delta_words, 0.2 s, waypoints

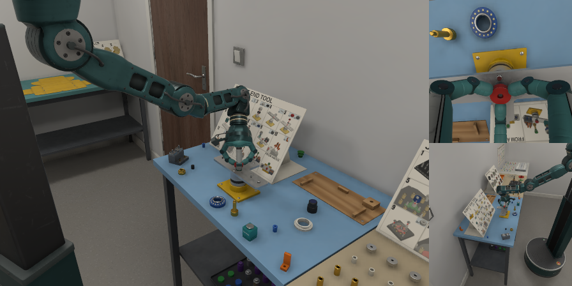R 75 581 1004, 2 100 -1, 4 1 100, 26, tips 0 -22 135, 19 11 136, -18 11 135. Base. Camera 1529, -1 44 90, 100 2 0

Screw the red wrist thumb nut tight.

R right 0 tipaway 0 close 15t500504498i494496497m506496496 B500500500
